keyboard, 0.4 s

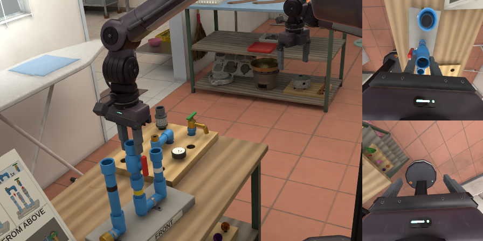R 367 574 1534, 0 100 0, 86 0 51, 110. L -169 542 942, -1 100 0, -81 -1 59, 34. Base. Camera 1588, -4 45 89, 100 8 0

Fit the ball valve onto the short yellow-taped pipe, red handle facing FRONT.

L> f13 x34
